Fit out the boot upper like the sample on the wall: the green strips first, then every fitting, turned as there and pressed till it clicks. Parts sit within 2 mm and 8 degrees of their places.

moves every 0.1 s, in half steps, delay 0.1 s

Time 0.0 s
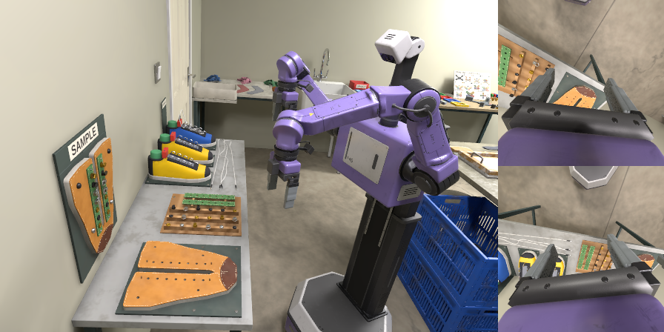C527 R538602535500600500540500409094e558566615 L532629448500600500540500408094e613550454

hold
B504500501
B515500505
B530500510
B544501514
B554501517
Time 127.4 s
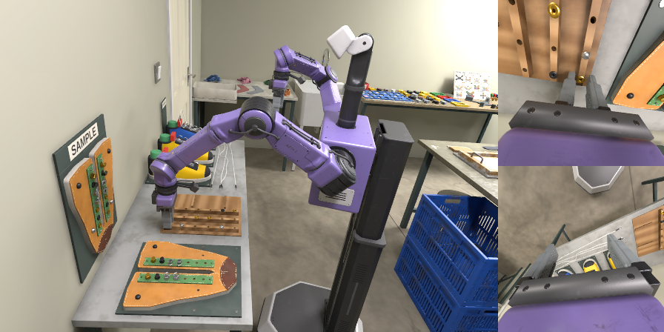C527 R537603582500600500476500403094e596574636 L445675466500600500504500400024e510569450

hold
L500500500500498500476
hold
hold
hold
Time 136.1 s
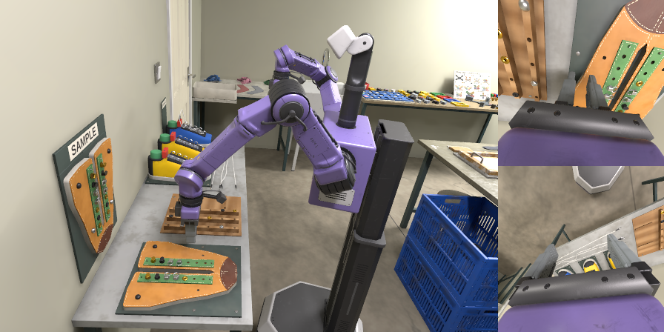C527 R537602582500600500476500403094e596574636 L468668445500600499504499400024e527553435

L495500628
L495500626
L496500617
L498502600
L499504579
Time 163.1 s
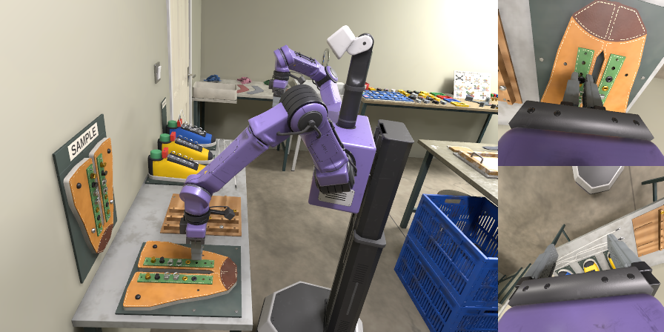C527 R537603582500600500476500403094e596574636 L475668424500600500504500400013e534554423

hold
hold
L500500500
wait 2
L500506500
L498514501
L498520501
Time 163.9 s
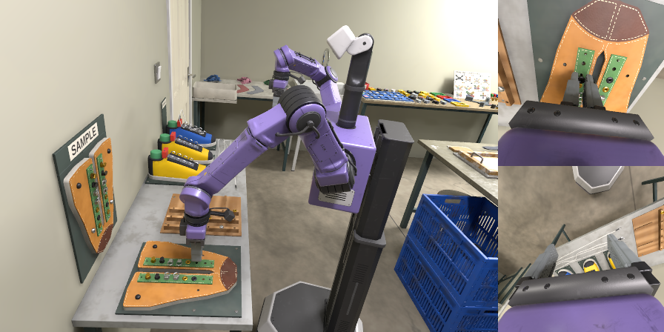C527 R537603582500600500476500403094e596574636 L475670424500600500504500400013e534554423

L498520501
L500516500
L500514500
L500512500
hold
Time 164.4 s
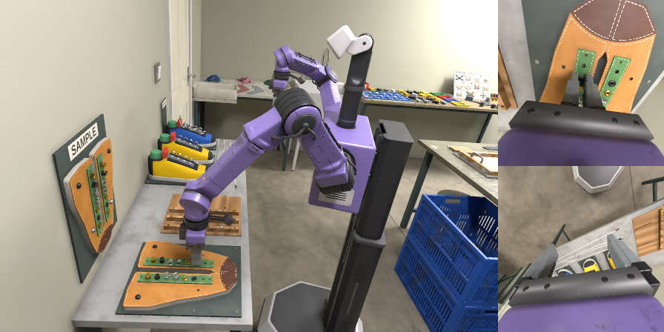C527 R537603582500600500476500403094e596574636 L475673424500600500504500400013e531556423

L500506500
hold
hold
L500502500500500500510
L500502500500500500506
hold
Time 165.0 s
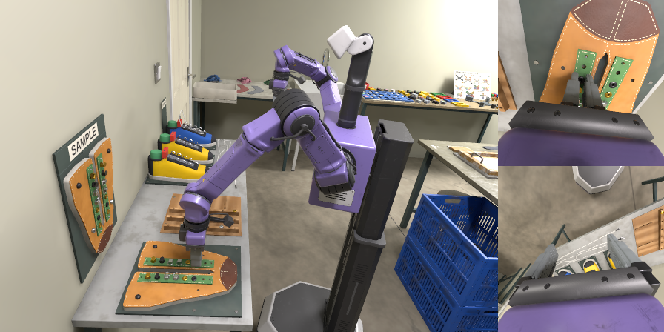C527 R537603582500600500476500403094e596574636 L475674424500600500504500400022e531556423

hold
hold
L500492500
L502488499
L502486499
hold
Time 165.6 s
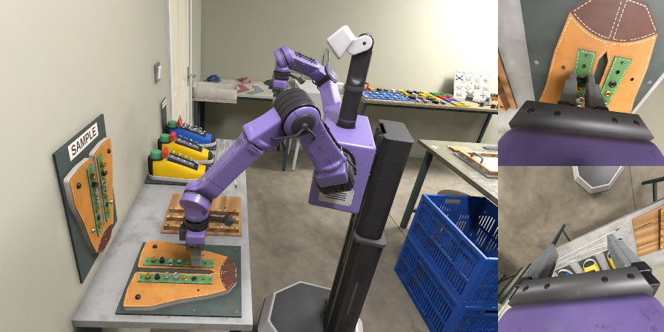C527 R537603582500600500476500403094e596574636 L475673424500600500504500400019e531556423

hold
hold
L500500500500500500481
hold
hold
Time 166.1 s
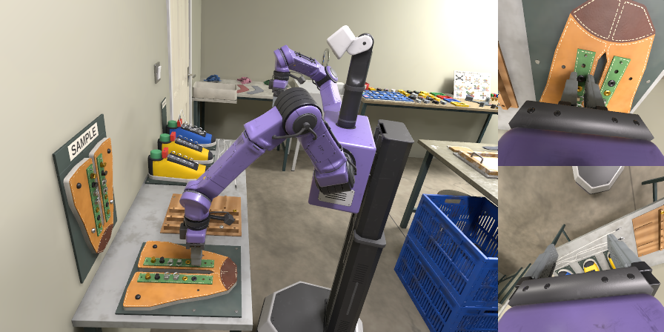C527 R537603582500600500476500403094e596574636 L475673424500600500504500400002e532555424

hold
L500502500
L500510500
L500520500
L500526500
L500530500
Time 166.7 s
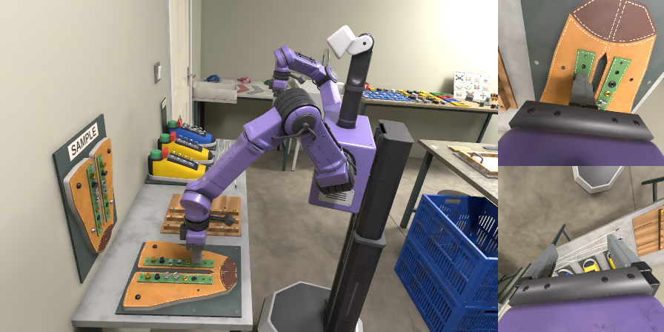C527 R537602582500600500476500403094e596574636 L475673424500600500504500400000e531556424

hold
hold
L500516500
L500506500
L500504500
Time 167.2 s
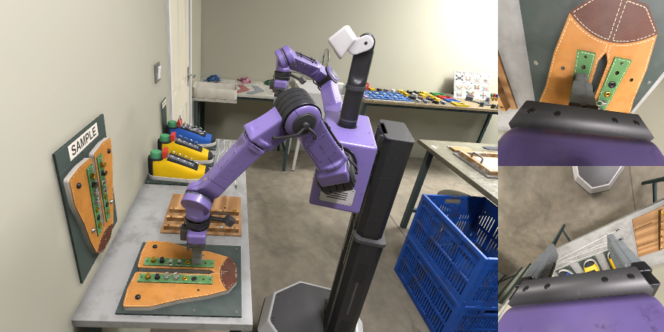C527 R538603582500600500476500403094e596574636 L475674424499600499504499400000e531556424

hold
hold
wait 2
L500496500
L499488502
L500472515
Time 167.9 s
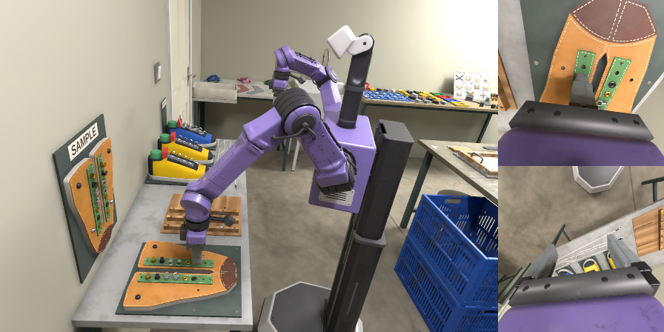C527 R537602582500600500476500403094e596574636 L475674424500600500504500400000e531556424

L503462532500500500524e520480511
L504466569
L507478602
L507492626
L506498637
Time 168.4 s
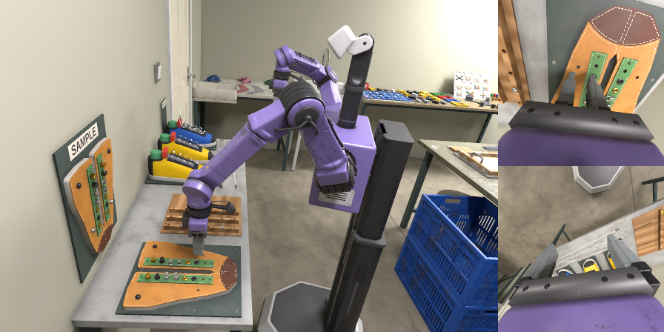C527 R537602582500600500476500403094e596574636 L476668433499600500504500400024e533552428

L508500643
L510500642
L509500641
L509502634
L506502614e488504557
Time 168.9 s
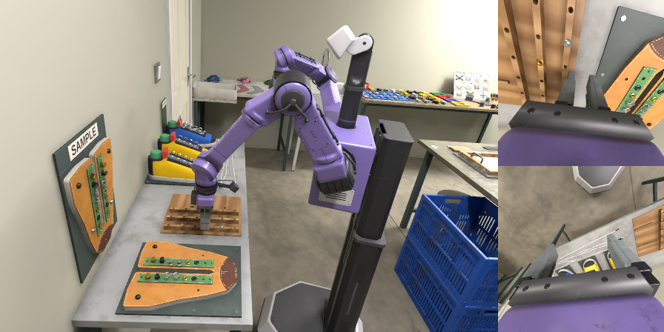C527 R537602582500600500476500403094e596574636 L477668462500600499504499400024e530549446

L506504590e489506542
L503508557e490508525
L502512531e490508517
L501514512
L499512504
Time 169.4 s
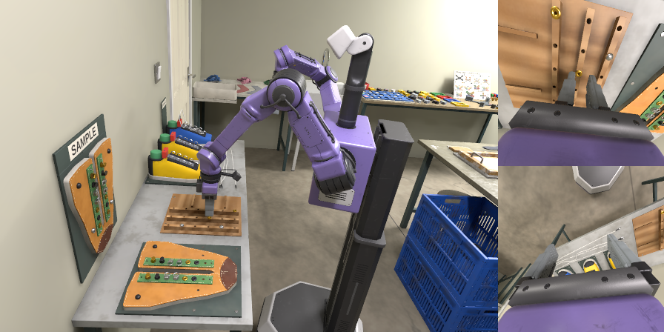C527 R537603582500600500476500403094e596574636 L478669479500600499504499400024e528551456

hold
hold
hold
hold
L500508500
L500514500
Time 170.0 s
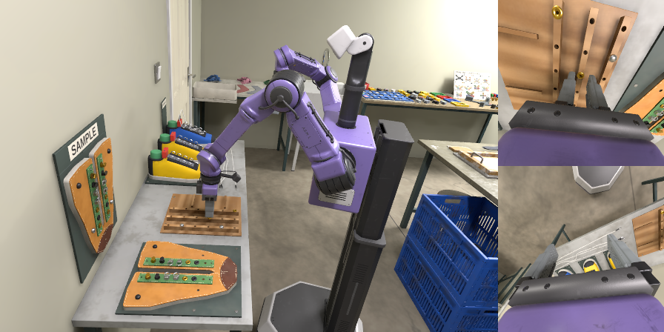C527 R537603582500600500476500403094e596574636 L478670480500600500504500400024e527551456

L500520500
L500522500
L501520502
L500516500
hold
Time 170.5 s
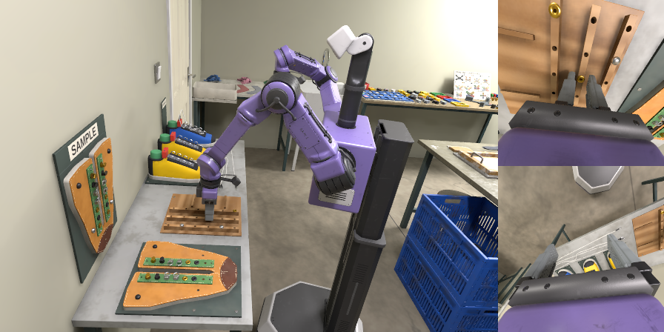C527 R537603582500600500476500403094e596574636 L478674480500600500504500400024e525553457

hold
hold
L500500500500500500476
hold
hold
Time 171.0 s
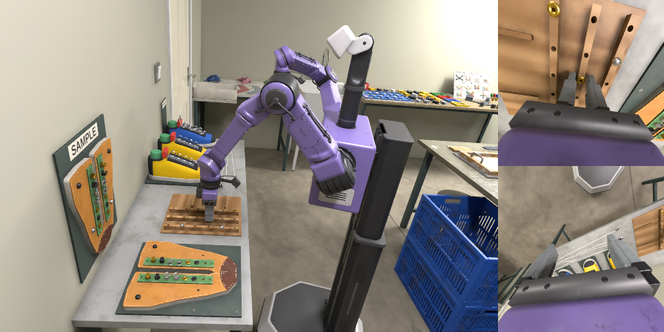C527 R537603582500600500476500403094e596574636 L478675480500600500504500400014e524554458

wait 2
L500494500
L500486500
L500472500
L501460498
L503456481
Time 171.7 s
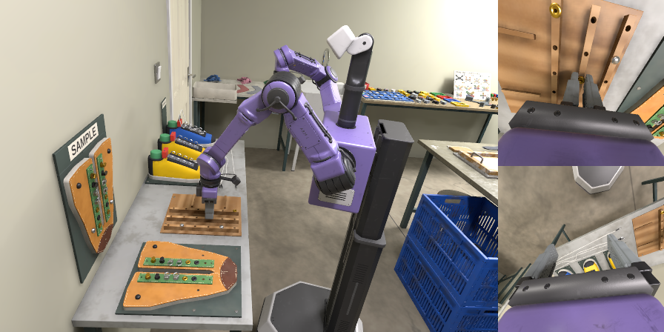C527 R537603582500600500476500403094e596574636 L478672480500600500504500400013e525553457

L503462458
L505474420
L507486386
L507496364
L508500355
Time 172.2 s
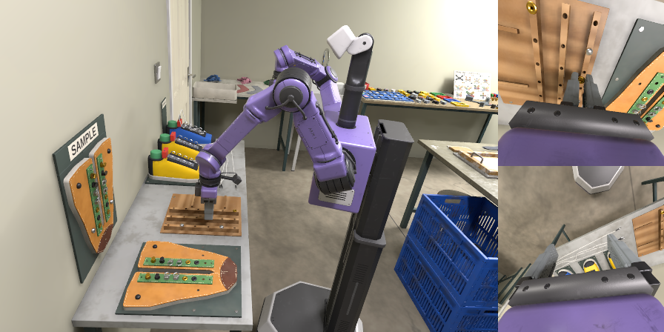C527 R537603582500600500476500403094e596574636 L479666467500600500504500400013e531549449

L510502352
L510500352
L510500352e529510416
L510500352
L508502355
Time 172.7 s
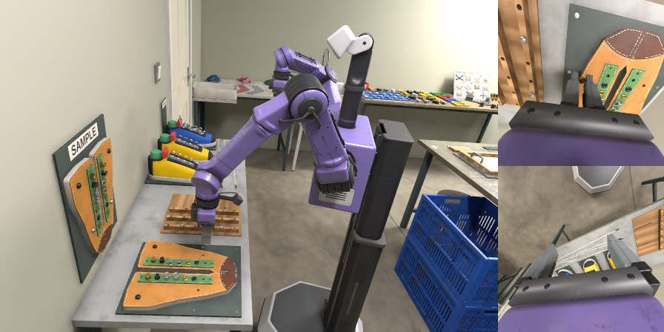C527 R537603582500600500476500403094e596574636 L480666436500600501504501400013e536549431

L509502363
L506502382e513512465
L506504407e502508485
L502508439e492504502
L501512466e487504506
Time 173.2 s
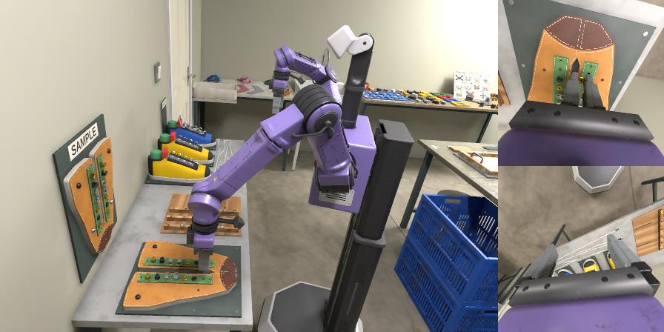C527 R537602582500600500476500403094e596574636 L482667412500600501504501400013e541552419

L500514485e487504506
L500512494e488504503
L499508498
L500506500
hold
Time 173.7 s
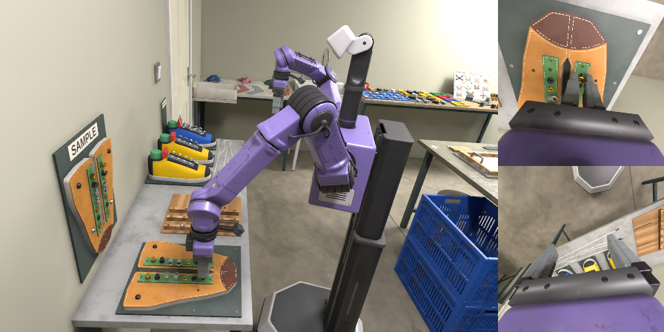C527 R537602582500600500476500403094e596574636 L482669409500600500504500400013e538553420

hold
hold
L500506500
L500514500
L498518501
L498518501
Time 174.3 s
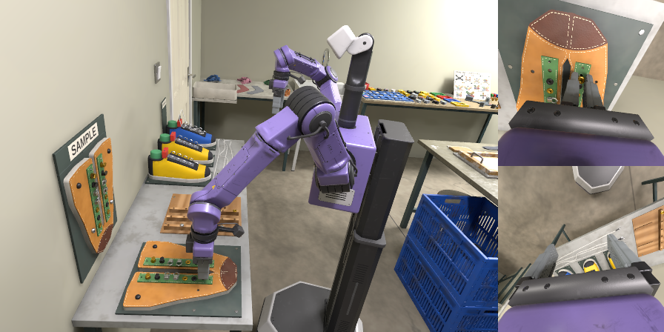C527 R537603582500600500476500403094e596574636 L482671409500600500504500400013e538553420

L498516501
L500514500
L502512499
L500510500
L500506500
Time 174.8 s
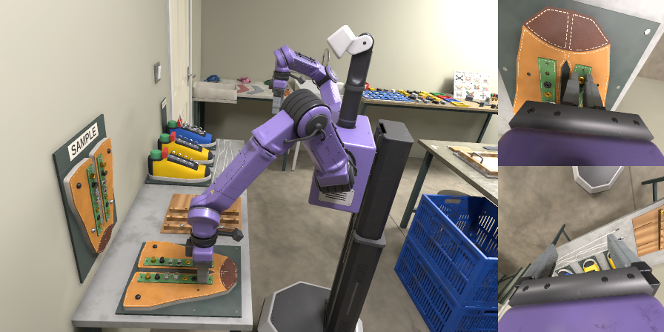C527 R537603582500600500476500403094e596574636 L482674409500600500504500400013e536555420

hold
hold
L500502500500500500510
L500502500500500500506
hold
hold
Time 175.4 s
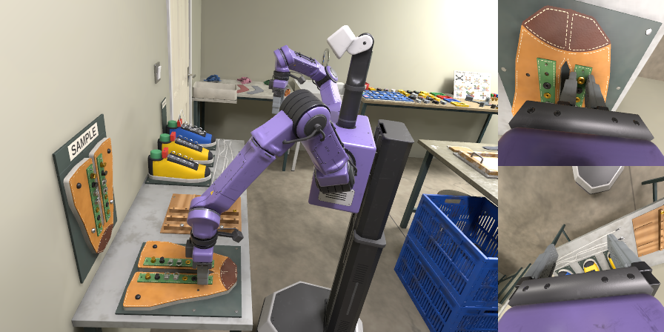C527 R537603582500600500476500403094e596574636 L482674409500600500504500400019e535555419

L500496500
L500490500
L500486500
hold
L502494499
hold
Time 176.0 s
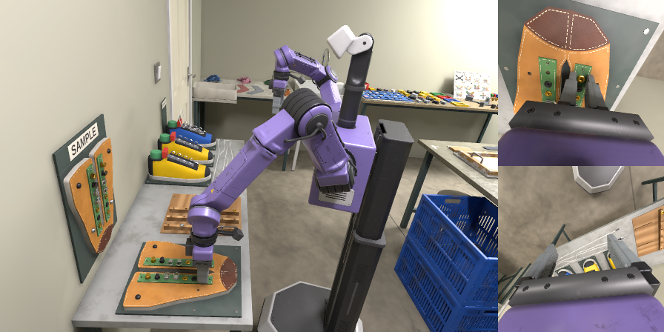C527 R537603582500600500476500403094e596574636 L482673409500600500504500400019e536554420

hold
hold
L500500500500500500481
hold
hold
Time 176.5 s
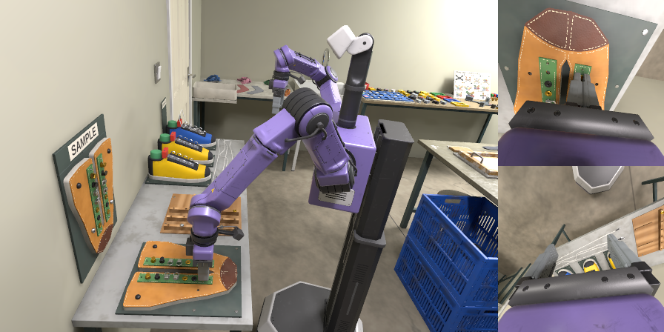C527 R537603582500600500476500403094e596574636 L482673409500600500504500400000e536554420

hold
L500506500
L500516500
L500522500
L500526500
L500530500
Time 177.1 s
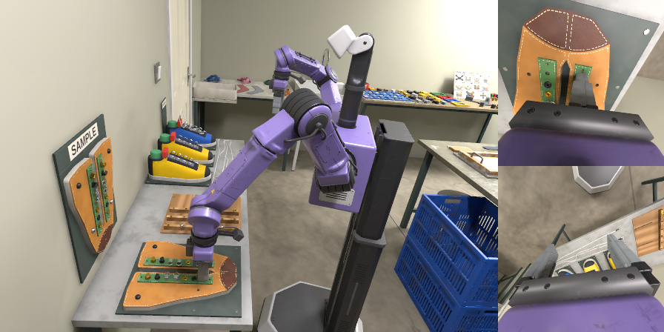C527 R538602582500600500476500403094e596574636 L482673409499600500504500400000e535555420

hold
L500522500
L500510500
L500504500
hold
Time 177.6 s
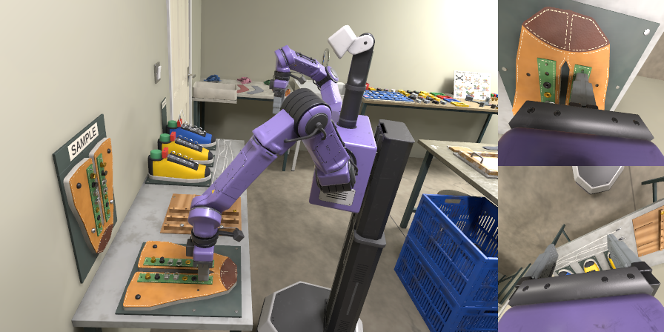C527 R538603582500600500476500403094e596574636 L482674409499600499504499400000e535555420

hold
hold
L500496500
L501488502
L504472514
L506462531500500500524
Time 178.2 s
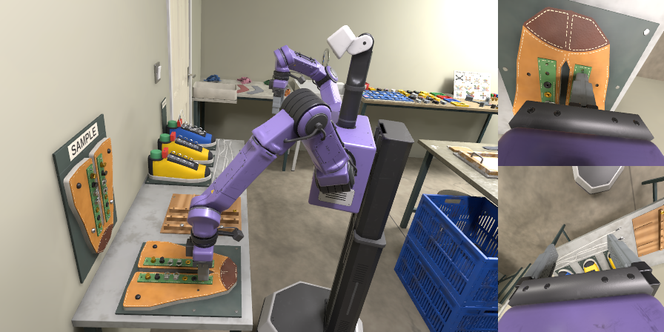C527 R537603582500600500476500403094e596574636 L482673409500600500504500400000e536555420

L515466564
L521478594
L526490617
L526498628
L529500631e503478564
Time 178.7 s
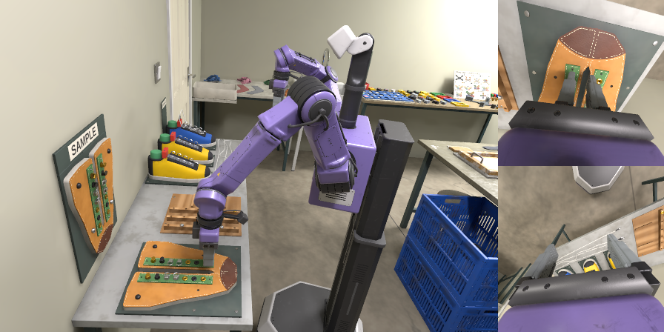C527 R537602582500600500476500403094e596574636 L485668422500600500504500400024e539548428

L530500633e503482564
L532500632e503484565
L530500633e503488572
L530502633
L530502633
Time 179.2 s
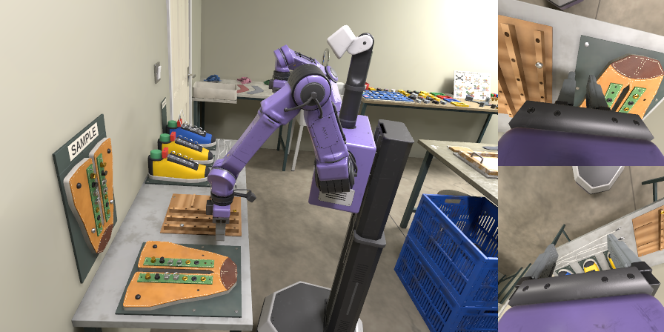C527 R537602582500600500476500403094e596574636 L491667449500600499504499400024e539544443

L530500633
L530500633
L529500629
L527500623
L522502606
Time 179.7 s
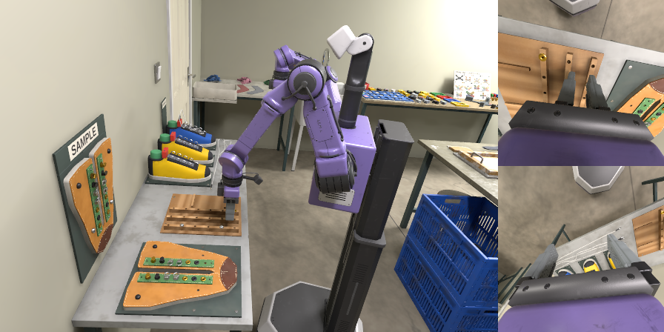C527 R537602582500600500476500403094e596574636 L496668476500600499504499400024e541543460

L517504585
L511508555
L506512531
L502512514
L500512506
